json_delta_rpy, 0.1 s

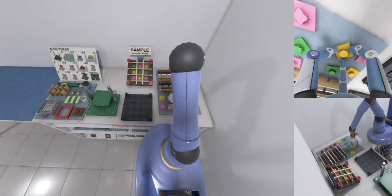R 407 -41 29, 1 0 -100, 4 100 0, 37, tips 0 -26 147, 23 13 147, -23 13 146. Base. Head 1 57. Camera 10 153 735, 54 1 -84, 2 -100 0

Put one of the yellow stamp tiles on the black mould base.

{"arm": {"grip": 0.19, "thumb": {"thumb_x": 0.0, "thumb_y": 2.6, "thumb_z": -0.1}, "index": {"index_x": -2.5, "index_y": -1.5, "index_z": 0.0}, "middle": {"middle_x": 2.1, "middle_y": -1.0, "middle_z": -0.1}}}
